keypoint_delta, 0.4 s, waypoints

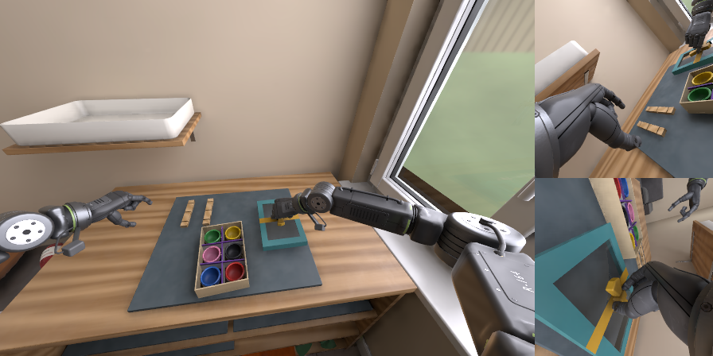R 46 486 442, -7 85 53, -99 0 -13, 8, tips 13 26 104, 14 56 105, 5 37 56, -8 33 51, -18 33 46. L -354 369 350, 18 88 44, -43 47 -77, 37, tips 13 -6 105, 13 -72 106, 5 -37 62, -8 -34 56, -18 -33 50. Base. Camera 552, 0 58 81, 100 0 0

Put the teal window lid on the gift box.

R485443489491500498507500500t501511497i501489497m500500498r500500498l500500498 L500500500502498503498502496t500500499i500500500m500500500r500500500l499499500
